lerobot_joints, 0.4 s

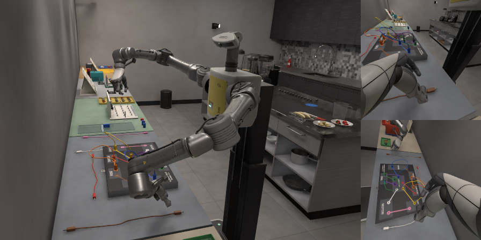R joints 79 85 -63 105 120 -73 -11, 576 -340 380, -28 -3 -96, 58 79 -19, 14, tips 16 29 122, 18 72 124, 7 47 80, -11 44 71. L joints 63 64 -88 79 142 -80 -67, 477 352 81, -62 0 -79, 0 100 0, 18, tips 16 -26 122, 18 -75 123, 7 -47 80, -11 -44 71. Torso joints 845. Base. Camera 749 1284 759, -30 -90 -32, -95 30 4
{"right_j1.pos": 78.6, "right_j2.pos": 84.6, "right_j3.pos": -63.1, "right_j4.pos": 105.3, "right_j5.pos": 120.2, "right_j6.pos": -73.2, "right_j7.pos": -10.9, "right_grip.pos": 14, "right_thumb_x.pos": 16.1, "right_thumb_y.pos": 29.0, "right_thumb_z.pos": 122.2, "right_index_x.pos": 17.5, "right_index_y.pos": 72.1, "right_index_z.pos": 124.0, "right_middle_x.pos": 7.1, "right_middle_y.pos": 46.8, "right_middle_z.pos": 79.7, "right_ring_x.pos": -11.2, "right_ring_y.pos": 43.8, "right_ring_z.pos": 71.3, "left_j1.pos": 63.1, "left_j2.pos": 64.1, "left_j3.pos": -87.7, "left_j4.pos": 79.3, "left_j5.pos": 141.5, "left_j6.pos": -79.8, "left_j7.pos": -67.4, "left_grip.pos": 18, "left_thumb_x.pos": 15.7, "left_thumb_y.pos": -26.3, "left_thumb_z.pos": 121.8, "left_index_x.pos": 17.5, "left_index_y.pos": -74.8, "left_index_z.pos": 123.5, "left_middle_x.pos": 6.7, "left_middle_y.pos": -46.9, "left_middle_z.pos": 80.1, "left_ring_x.pos": -10.8, "left_ring_y.pos": -43.6, "left_ring_z.pos": 70.9, "t1.pos": 844.9, "forward.pos": 0.0, "left.pos": 0.0, "turn_left.pos": 0.0}

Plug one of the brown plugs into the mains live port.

{"right_j1.pos": 76.2, "right_j2.pos": 95.6, "right_j3.pos": -62.8, "right_j4.pos": 107.0, "right_j5.pos": 131.6, "right_j6.pos": -71.3, "right_j7.pos": 10.7, "right_grip.pos": 14, "right_thumb_x.pos": 15.5, "right_thumb_y.pos": 29.1, "right_thumb_z.pos": 122.7, "right_index_x.pos": 17.3, "right_index_y.pos": 71.9, "right_index_z.pos": 124.0, "right_middle_x.pos": 7.1, "right_middle_y.pos": 46.8, "right_middle_z.pos": 79.1, "right_ring_x.pos": -10.8, "right_ring_y.pos": 43.5, "right_ring_z.pos": 70.6, "left_j1.pos": 59.2, "left_j2.pos": 61.9, "left_j3.pos": -87.3, "left_j4.pos": 77.9, "left_j5.pos": 139.0, "left_j6.pos": -77.6, "left_j7.pos": -69.7, "left_grip.pos": 18, "left_thumb_x.pos": 16.2, "left_thumb_y.pos": -26.0, "left_thumb_z.pos": 121.9, "left_index_x.pos": 17.5, "left_index_y.pos": -74.3, "left_index_z.pos": 123.4, "left_middle_x.pos": 6.7, "left_middle_y.pos": -47.1, "left_middle_z.pos": 79.6, "left_ring_x.pos": -10.8, "left_ring_y.pos": -43.6, "left_ring_z.pos": 71.0, "t1.pos": 845.0, "forward.pos": -0.1, "left.pos": 0.2, "turn_left.pos": 0.0}
